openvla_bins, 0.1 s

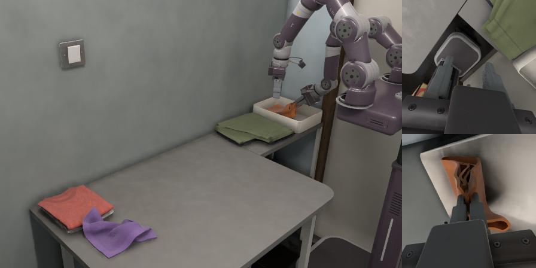R 503 -159 2207, -52 39 76, 41 90 -17, 9. L 324 -174 1799, -3 90 43, 26 -41 87, 49. Base. Camera 1667, 2 -90 -43

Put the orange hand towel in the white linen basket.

130 131 128 123 131 124 11 128 128 128 128 128 128 133 128 128 128
